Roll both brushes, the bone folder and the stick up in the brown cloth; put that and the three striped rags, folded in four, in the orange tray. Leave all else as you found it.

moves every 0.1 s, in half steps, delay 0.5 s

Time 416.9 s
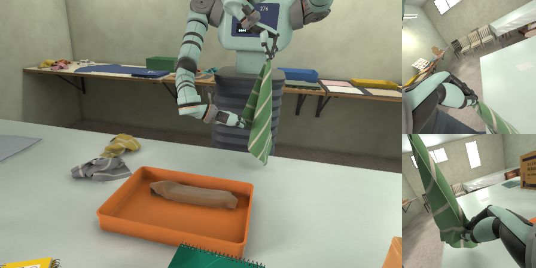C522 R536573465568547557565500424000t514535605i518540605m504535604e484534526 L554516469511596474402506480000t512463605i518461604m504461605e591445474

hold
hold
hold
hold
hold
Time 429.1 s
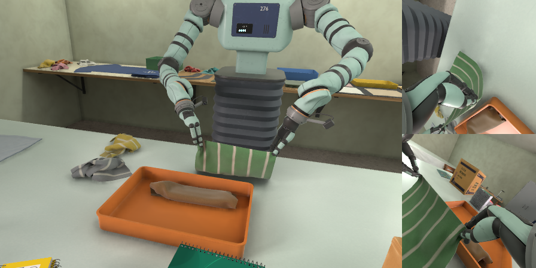C522 R498582441527594480509476403000t515536605i519542606m505528599e464536542 L555581427447567448509443418000t512462604i518460605m504461605e628510476

R510458541509500501500 L510454541512506497500
R510458541507498501500 L510456541510506498500
R510458539506498500500 L510458539510506498500
R510458539508500499500 L510458539510506498500
R511458543509500501500 L510458541510506498500
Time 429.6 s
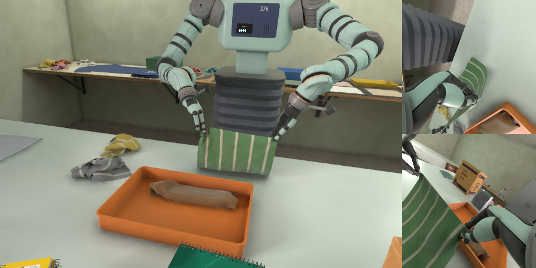C522 R501573449527595484509481402000t515536605i519542606m505528599e460537548 L557572435446571456504449414000t512462604i518460605m504461605e635505475

R511460543509500501500 L511458543510506498500
R510458541509498501500 L511456543510506498500
R510458541508498499500 L510458541510504498500
R510460541506500500500 L510460539508504499500
R512460539507500501500 L510458539507506497500
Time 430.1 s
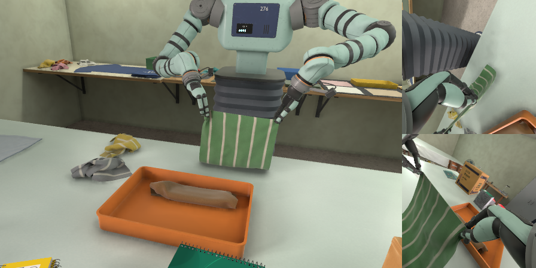C522 R503562460527596491510488401000t515537605i519543606m505528599e456536552 L560561446446576465498457410000t512462604i518460605m504461605e642496475

R510460535507500501500 L509458537509506496500
R508460536506500500500 L508460536510504498500
R507460534 L510460535508504499500
R507468527504498500500 L508466529506504500500
R505476522e496492495 L505476522504504498500
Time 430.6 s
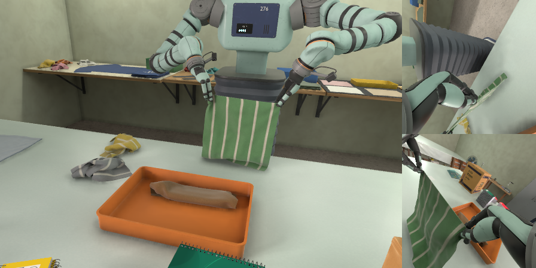C522 R506551472526596498510495401000t515537605i519543606m505528599e452533553 L563550457446579473494464407000t512462604i518460605m504461605e648490476

R503486512 L503486512504502498500
hold
hold
R499498503
hold
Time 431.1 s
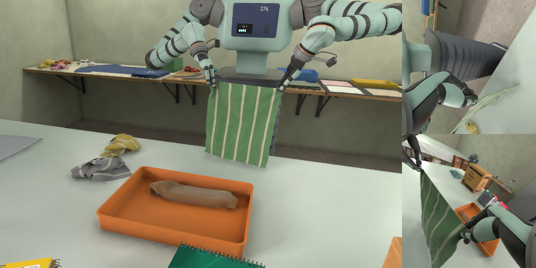C522 R509541480526597502510499401000t515537604i519543606m505528599e448529552 L566540466446582480490470405000t512462604i518460605m504461605e651484477

hold
L499498503
hold
hold
hold
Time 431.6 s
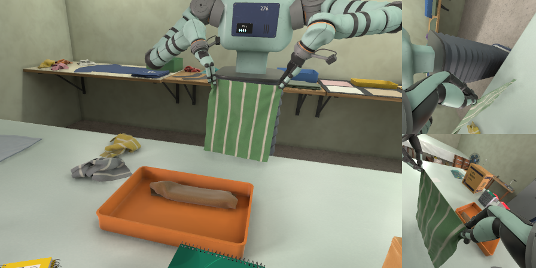C522 R509540482526597503510500401000t515537604i519543606m505528599e448529552 L566539467446583482489472405000t512463604i518460605m504461605e651483477

hold
hold
hold
hold
hold
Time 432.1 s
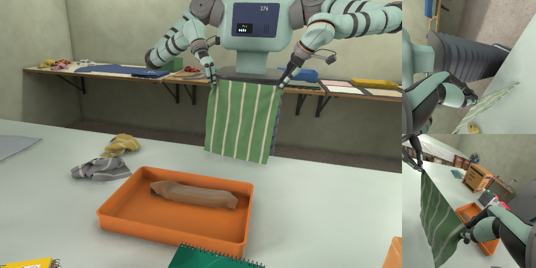C522 R509540482526597503510500401000t515537604i519543606m505528599e448529552 L566539467446583482488472405000t512463604i518460605m504461605e651483476

hold
hold
hold
hold
hold
